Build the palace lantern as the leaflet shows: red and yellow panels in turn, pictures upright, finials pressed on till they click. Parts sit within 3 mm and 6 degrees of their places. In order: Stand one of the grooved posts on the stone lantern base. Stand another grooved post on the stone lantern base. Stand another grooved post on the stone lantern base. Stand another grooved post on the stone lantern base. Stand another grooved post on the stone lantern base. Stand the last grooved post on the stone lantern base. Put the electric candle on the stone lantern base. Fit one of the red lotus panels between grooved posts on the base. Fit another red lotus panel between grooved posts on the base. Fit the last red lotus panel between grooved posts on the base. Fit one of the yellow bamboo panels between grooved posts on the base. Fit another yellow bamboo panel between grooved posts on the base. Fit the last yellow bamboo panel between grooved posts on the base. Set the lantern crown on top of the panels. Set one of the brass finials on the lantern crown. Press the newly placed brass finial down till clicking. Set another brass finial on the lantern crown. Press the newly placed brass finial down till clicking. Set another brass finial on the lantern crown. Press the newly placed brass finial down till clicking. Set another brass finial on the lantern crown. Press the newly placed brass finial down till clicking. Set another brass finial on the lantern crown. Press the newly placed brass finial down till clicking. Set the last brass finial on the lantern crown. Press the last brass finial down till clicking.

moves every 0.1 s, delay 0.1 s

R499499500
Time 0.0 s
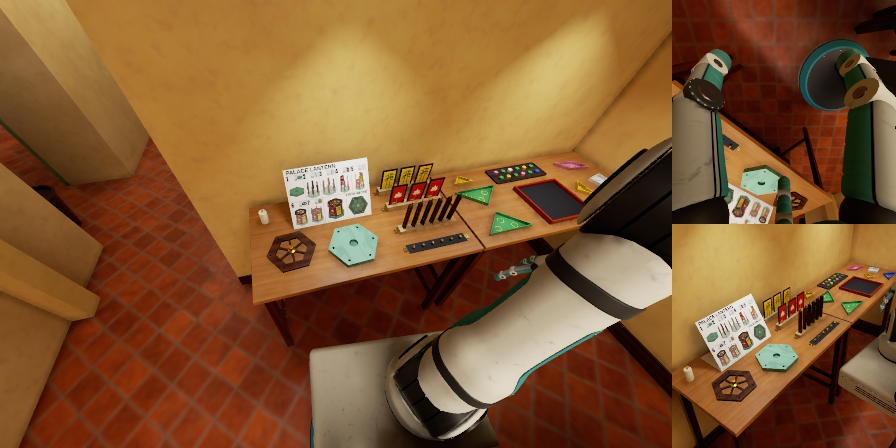C550 R636661327500600500401500487158t500410647i585472647m553573647r447573647l415472647e569536284

B503497500
B511490499
B522481498
B532473497
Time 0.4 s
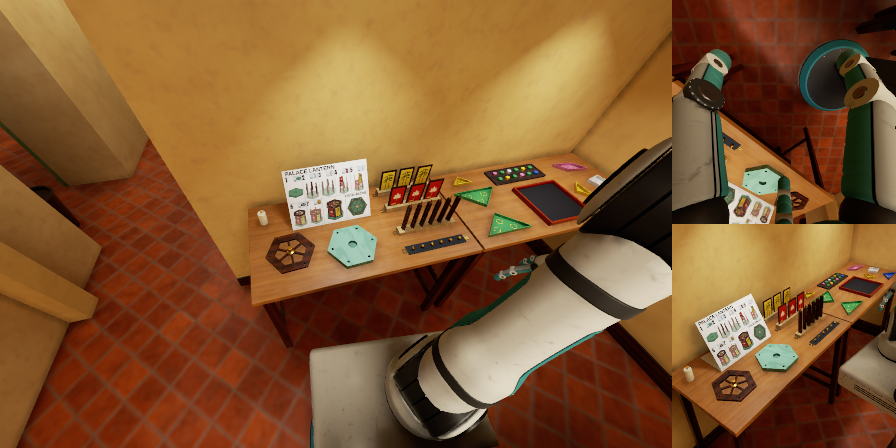C549 R636661327500600500401500487158t500410647i585472647m553573647r447573647l415472647e569536284

R503502504 B539466496
B543462496
B545460496
B544462496
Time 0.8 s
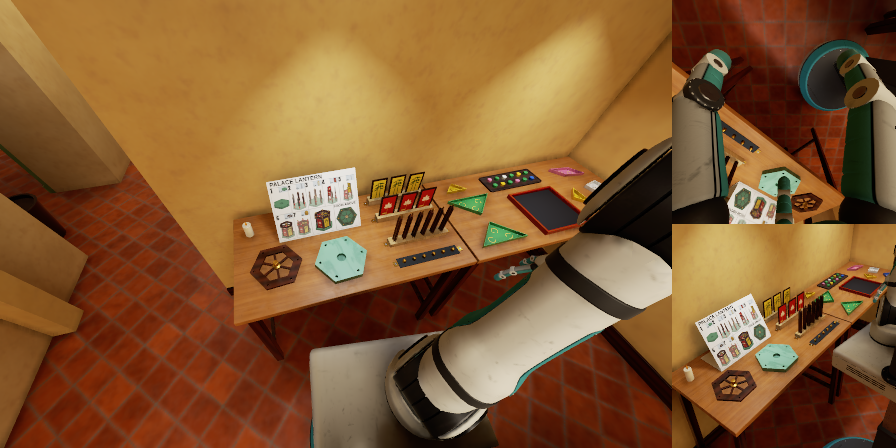C550 R636661326500600500401500487158t500410647i585472647m553573647r447573647l415472647e567536281

B539466496
B532472497
B523480498
B513489499
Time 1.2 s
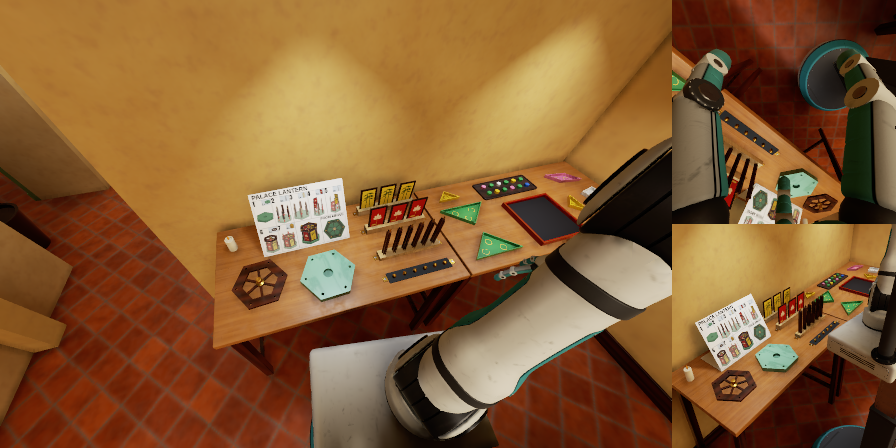C550 R636662326500600500401500487158t500410647i585472647m553573647r447573647l415472647e567536281

hold
hold
hold
hold
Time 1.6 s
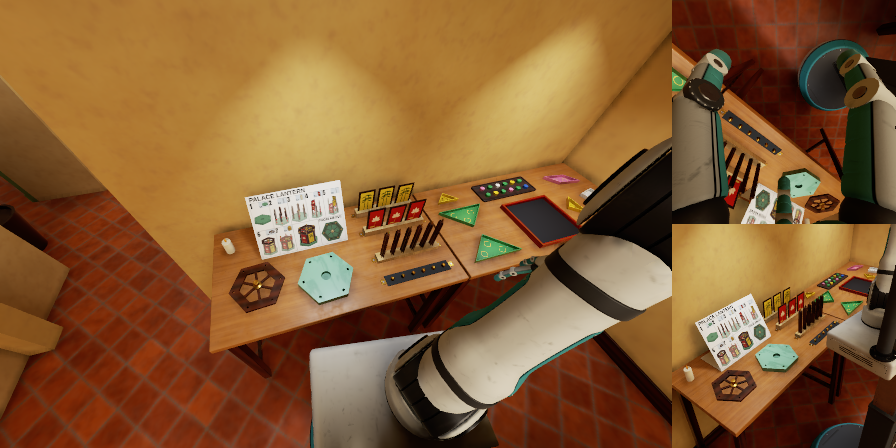C550 R636661326500600500401500487158t500410647i585472647m553573647r447573647l415472647e568535284

hold
hold
hold
hold
Ri502500499l498500499
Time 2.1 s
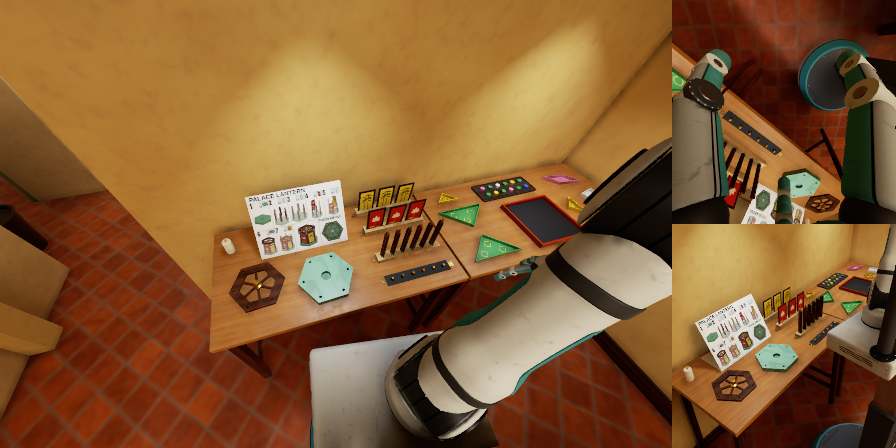C550 R636661326500600500401500487158t500410647i585472647m553573647r447573647l415472647e569536284

Ri509497496l491497496
Ri513496493l487496493
Ri516495490l484495490
Ri513496492l487496492
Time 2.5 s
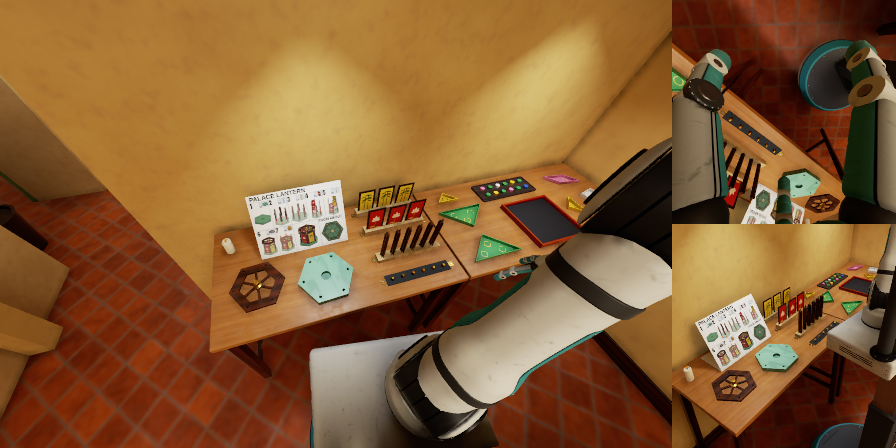C550 R636661326500600500401500487158t500410647i595469642m553573647r447573647l405469642e569536284

Ri512496491l488496491
Ri509497493l491497493
Ri507497494l493497494
hold
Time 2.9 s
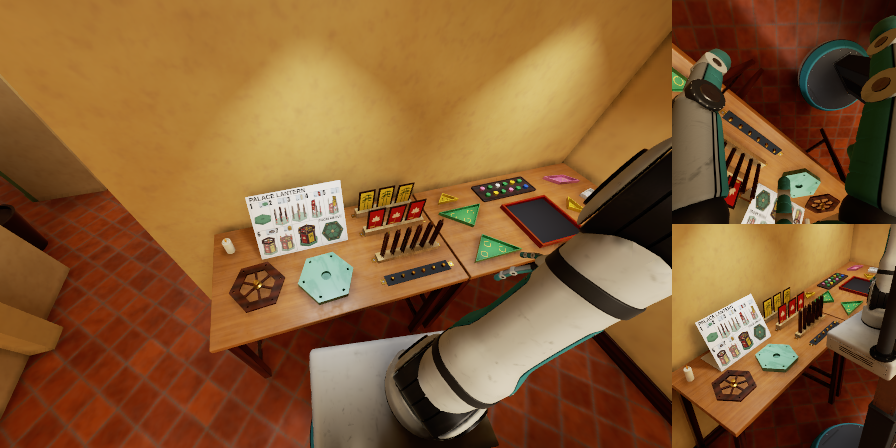C550 R636661326500600500401500487158t500410647i609465632m553573647r447573647l391465632e569536284

Rt500500499m498497501r502497501
Rt500508503m491488505r509488505
Rt500523507
Rt500523506m491488504r509488504
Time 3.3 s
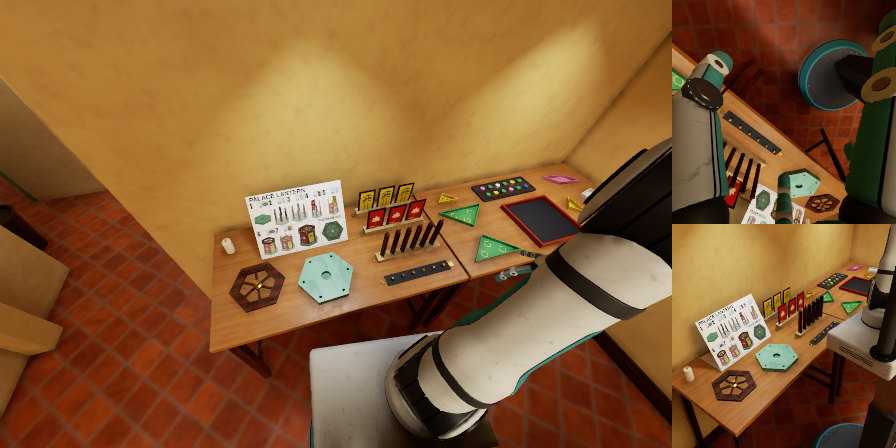C550 R636661326500600500401500487150t500415648i613463629m548567649r452567649l387463629e569536284

Rt500523505m491488503r509488503
Rt500524502m491488502r509488502
Rt500524500m491488501r509488501
Rt500524499m491488501r509488501
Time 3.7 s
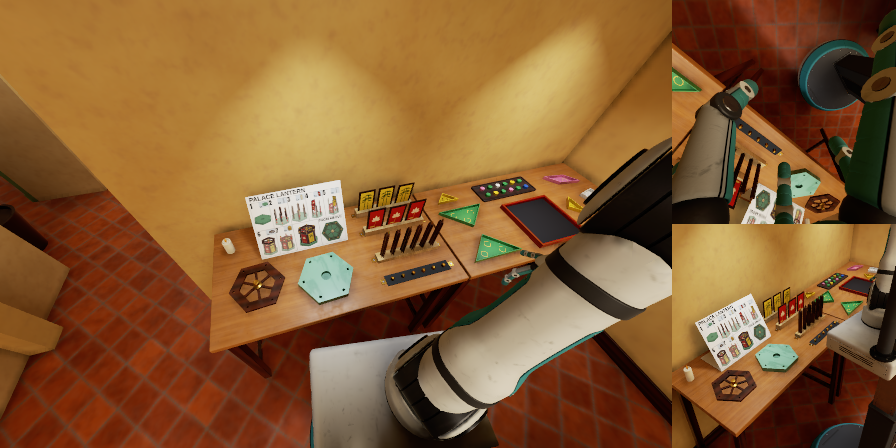C550 R636661326500600500401500487105t500447655i613463629m538552653r462552653l387463629e569536284

Rt500518497m491488500r509488500
Rt500514496m491488499r509488499
Rt500510495m491488498r509488498
Rt500509495m492488498r508488498
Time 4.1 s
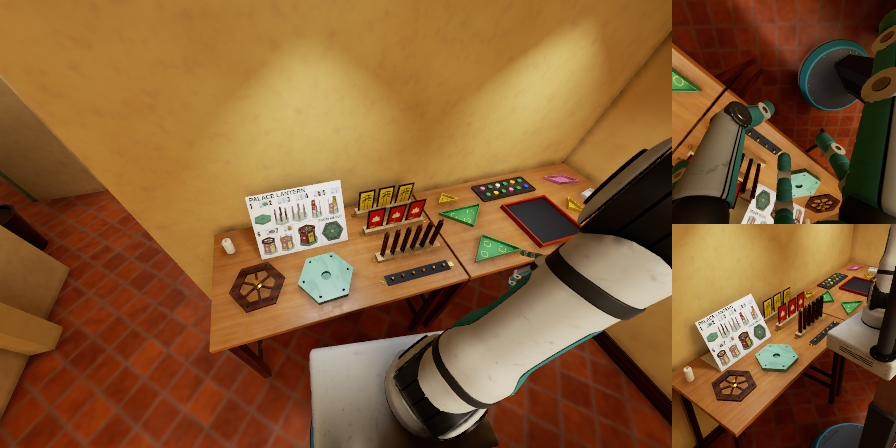C550 R636661326500600500401500487065t500470651i613463629m527538653r473538653l387463629e569536284

Rm492488497r508488497
Rm492488496r508488496
Rm493490496r507490496
R499499499m495493497r505493497
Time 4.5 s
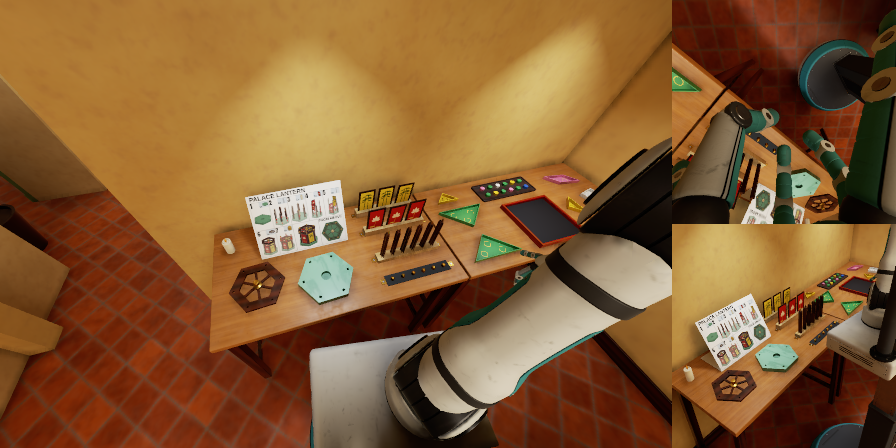C550 R636661326500600500401500487038t500477647i613463629m517523649r483523649l387463629e569536284

hold
hold
hold
R493502506500504500500t500502499m498498499r502498499
R485504513500510500500t500506498i496502503m497495498r504495498l504502503
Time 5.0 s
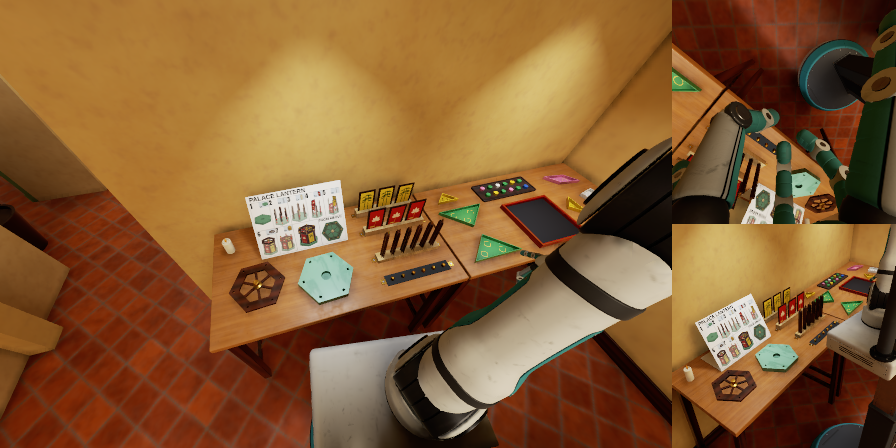C550 R636661326500600500401500487029t500478647i613463629m514518647r486518647l387463629e568536283

R476508522500517500500t500501500i500501500m499499500r501499500l500501500
R470510530500524500500i501500499l499500499
R466512534500530500500
R464513535500534500500
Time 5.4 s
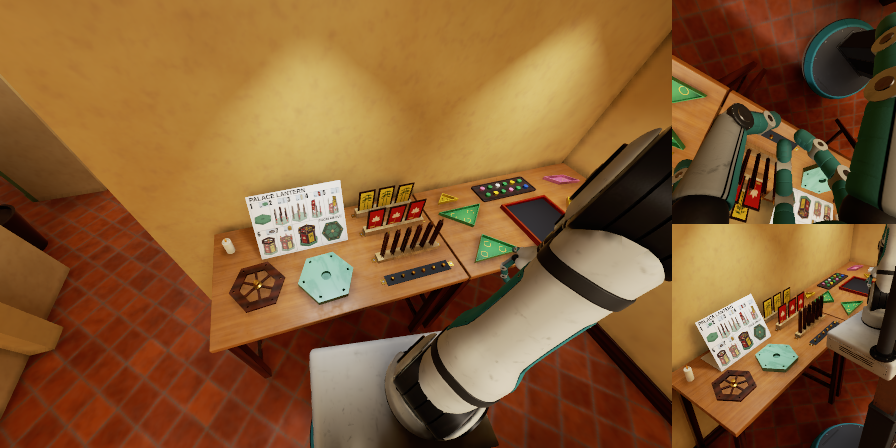C550 R627664336500600500401500511024t500480646i611464630m512516646r488516646l389464630e567536287

R465513534501535500500
R467511532501536500500
R468511530501536500500
R469511529501536500500
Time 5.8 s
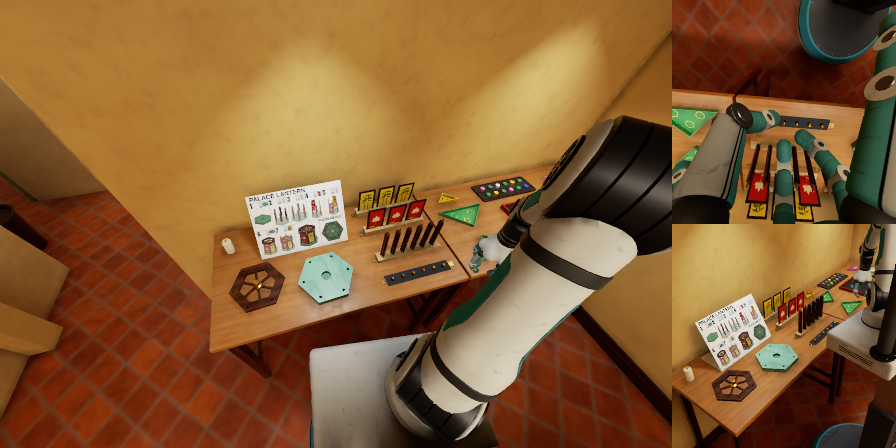C550 R612670350500600499420501559025t500479646i612464629m512517647r488517647l388464629e564537294

R471510529501536501500
R471510528501536501500
R471510528500536500500
R471510528500536500500
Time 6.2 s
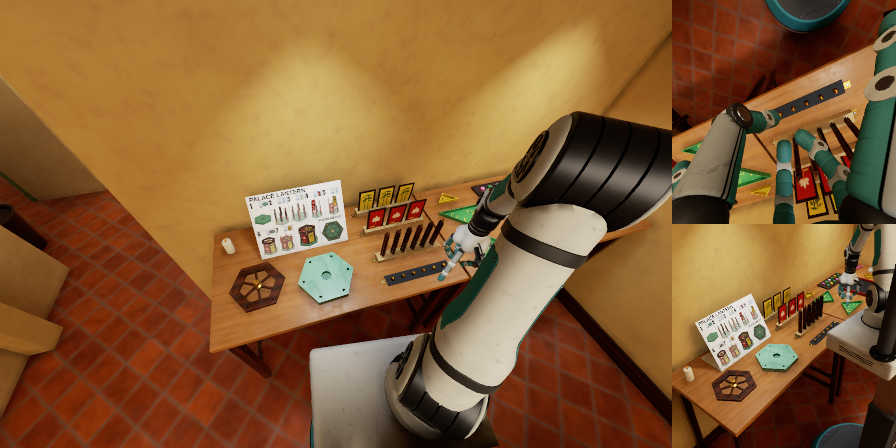C550 R598675363500600500462500593025t500479646i612464629m512517647r488517647l388464629e562540302

R471510527501536501500
R471509527501536501500
R471510528501536500500
R470510529501536500500
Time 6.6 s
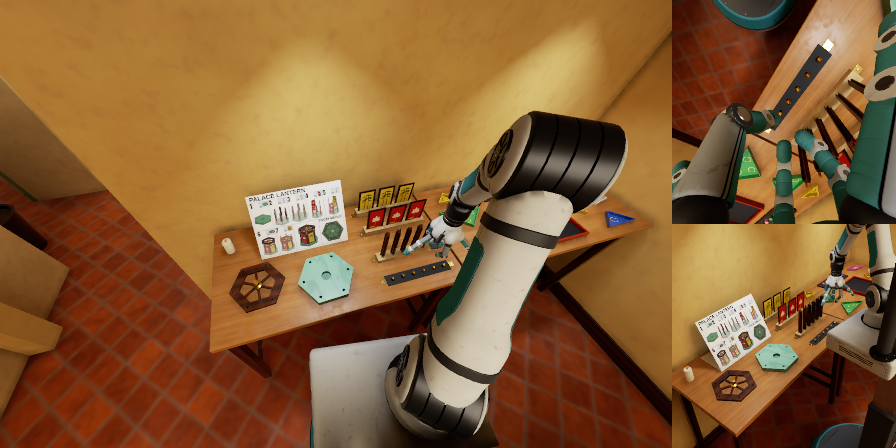C550 R586680375500600499516501599025t500479646i612464629m512517647r488517647l388464629e560544310

R469511530501536500500
R468511531501536500500
R467512532501536501500
R465512533501535501500
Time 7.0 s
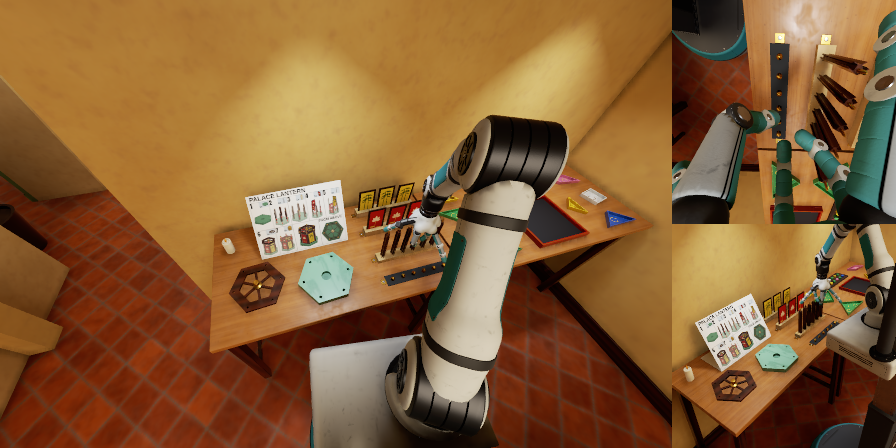C550 R572685389501600499565500576025t500479646i612464629m512517647r488517647l388464629e555549320

R466511532501531500500
R470510529501526500500
R477508523501519501500
R484505515500512501500
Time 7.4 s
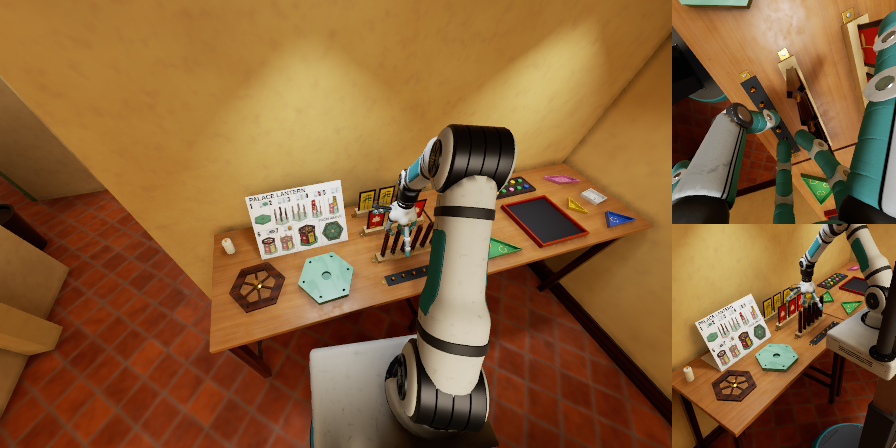C550 R558690403501600500592500539025t500479646i612464629m512517647r488517647l388464629e549557330

R492502507500506500500
R498500502501502500500
hold
R501499499
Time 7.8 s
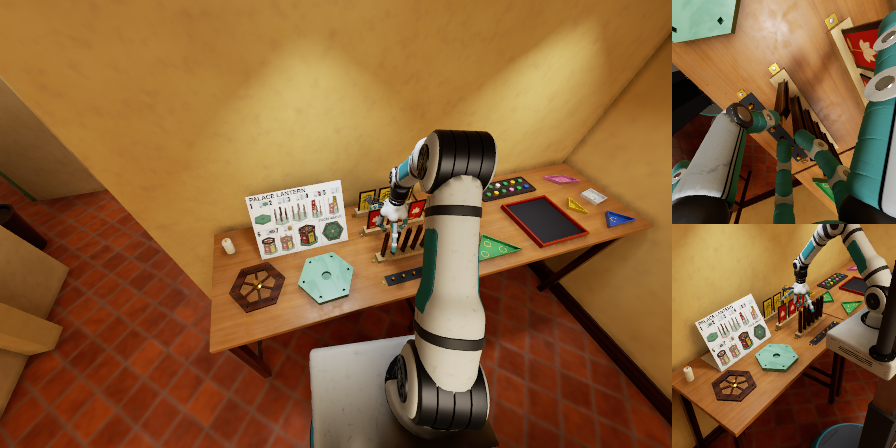C550 R553692407500600500596500528025t500479646i612464629m512517647r488517647l388464629e547560333

hold
hold
R501499498
R502499498
hold
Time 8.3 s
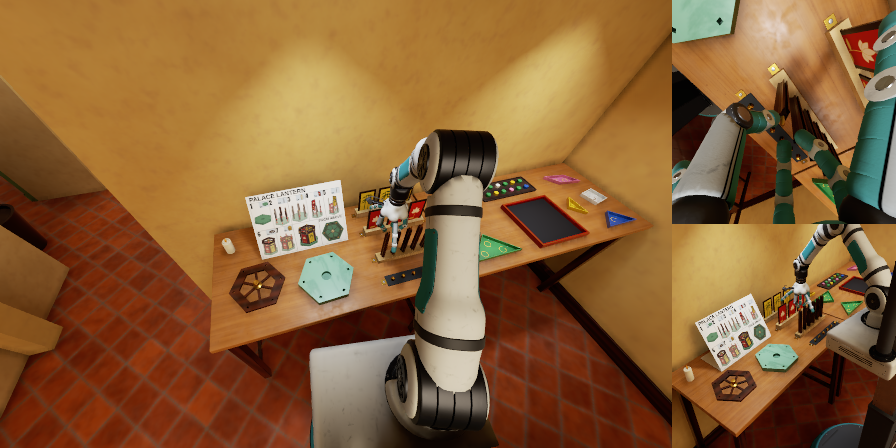C550 R553692407500600500596500528025t500479646i612464629m512517647r488517647l388464629e547560332

hold
hold
R499506498
R499513497
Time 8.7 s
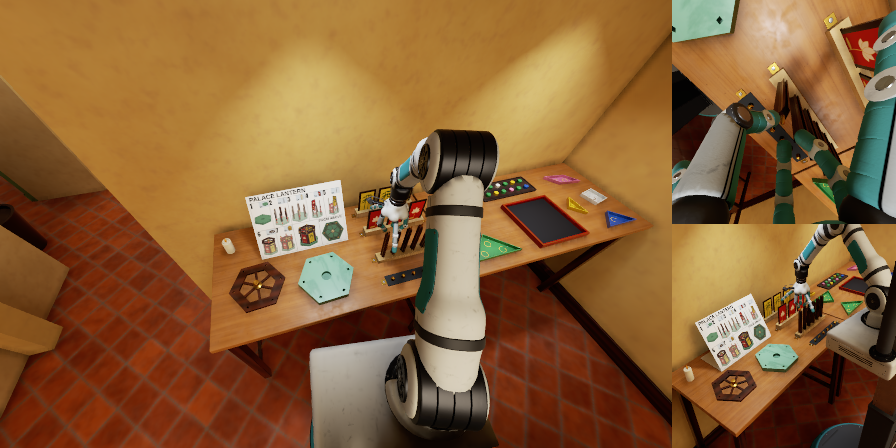C550 R553692407500600500596500528025t500479646i612464629m512517647r488517647l388464629e547560332

R500518497
R500520498
R500520499
R501519499
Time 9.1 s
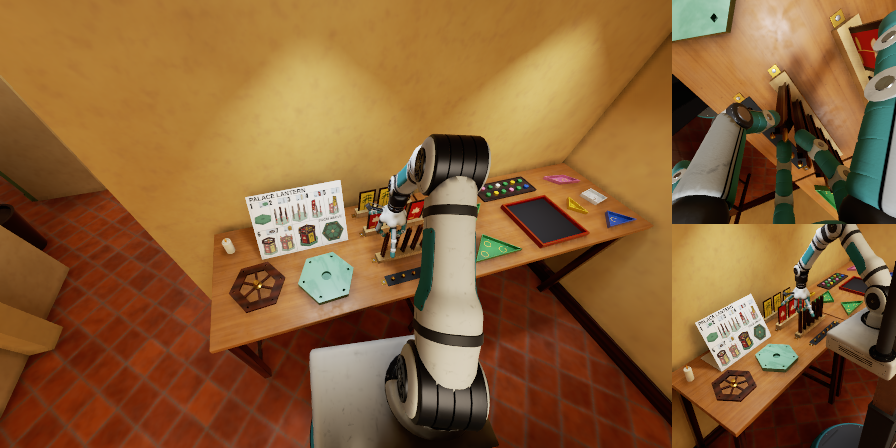C550 R553701407500600500596500528025t500479646i612464629m512517647r488517647l388464629e547564336

R501517499
R501514499
R500507499
R500502499
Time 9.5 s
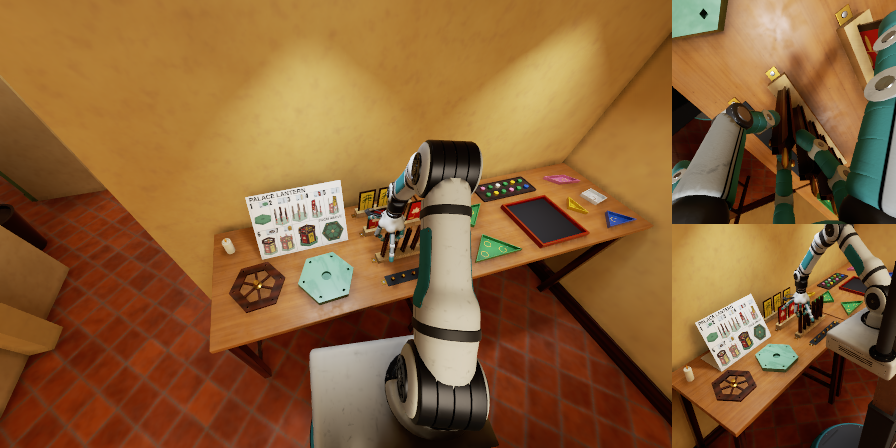C550 R553708407500600500596500528025t500479646i612464629m512517647r488517647l388464629e548569339

hold
hold
Rt500503500m498497500r502497500
Rt500505500m497496500r503496500
Rt500505500m497495500r503495500
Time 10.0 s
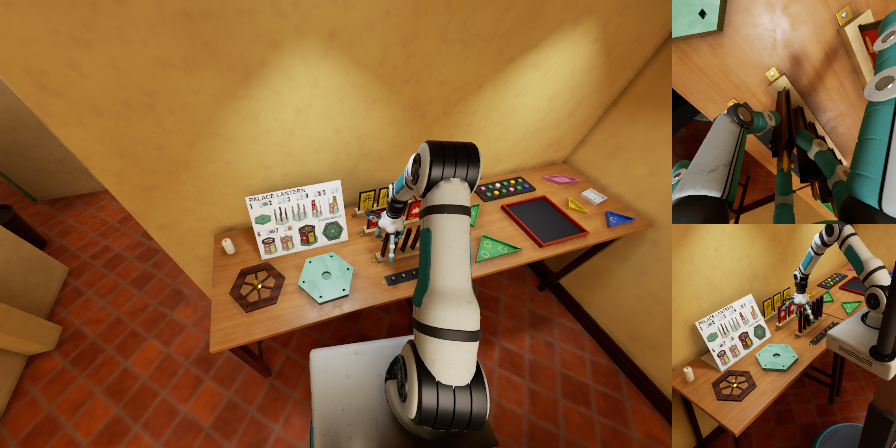C550 R553708407500600500596500528023t500481647i612464629m511516647r489516647l388464629e548569339

Rt500505500m497495500r503495500
Rt500505500m497495500r503495500
Rt500505500m496495499r504495499
Rt500501500m498498499r501499499
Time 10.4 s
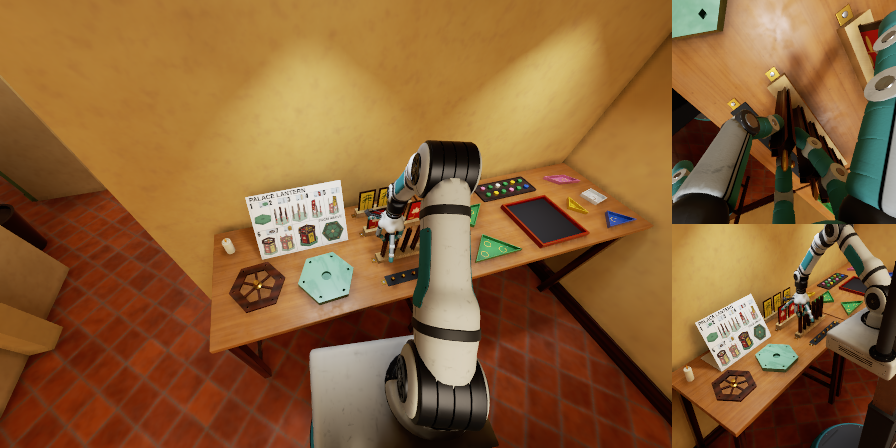C550 R553708407500600500596500528011t500486647i612464629m508511648r492511648l388464629e548569339

Rt500509494i498501502m494493494r506493494l502501502
Rt500518488i495502504m490486489r510486489l505502504
Rt500524483i494502505m487482485r513482485l506502505
Ri494502505l506502505
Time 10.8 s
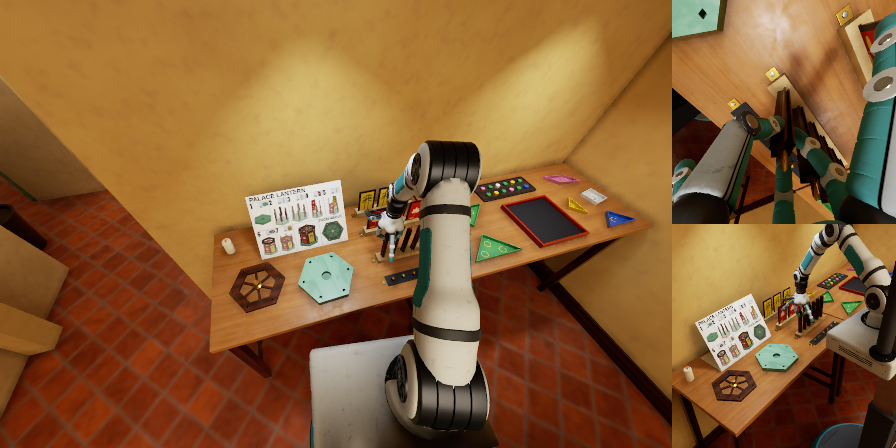C550 R553708407500600500596500528008t500488646i609465632m507509646r493510646l391465632e548569339

Rt500522484i494502505r513483486l506502505
Ri494502504l506502504
Ri494502504l506502504
Ri493502504l507502504
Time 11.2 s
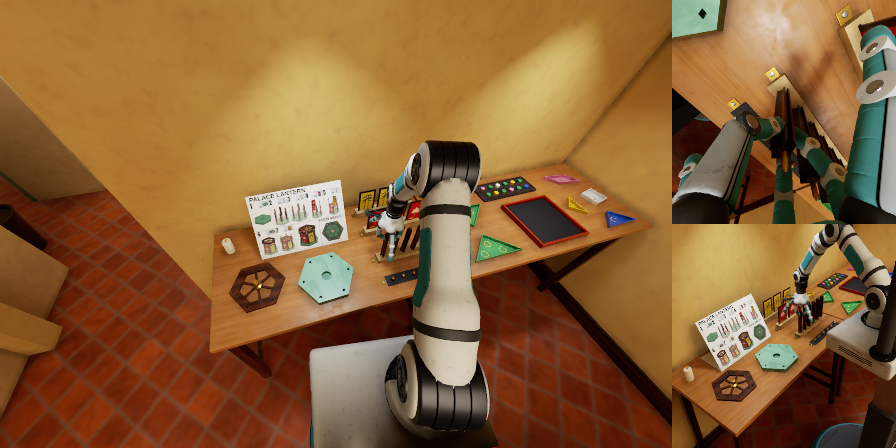C550 R553708407500600500596500528007t500488646i602467638m507509646r493510646l398467638e548569339

R501495499i493502504l507502504
R501489499
R500479499i495502503r512483487l505502503
R500469499
